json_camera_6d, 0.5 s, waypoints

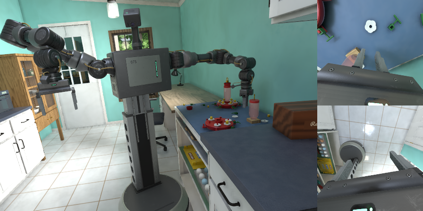R -414 16 770, 10 96 25, -89 19 -40, 110. L 603 -2 1273, 8 96 25, 66 -24 71, 30. Base. Camera 481, -10 -96 -25
{"right": {"position": [-0.414, 0.016, 0.770], "rotation": [0.436, 0.187, -0.880, -0.895, 0.194, -0.402], "gripper": 0.110}, "left": {"position": [0.603, -0.002, 1.273], "rotation": [-0.746, -0.106, 0.658, 0.661, -0.243, 0.710], "gripper": 0.030}, "base": [0.000, 0.000, 0.000]}

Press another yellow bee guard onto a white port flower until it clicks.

{"right": {"position": [-0.414, 0.017, 0.770], "rotation": [0.436, 0.188, -0.880, -0.895, 0.194, -0.402], "gripper": 0.110}, "left": {"position": [0.753, 0.009, 1.261], "rotation": [-0.950, 0.015, 0.311, 0.296, -0.265, 0.918], "gripper": 0.030}, "base": [0.000, 0.000, 0.000]}
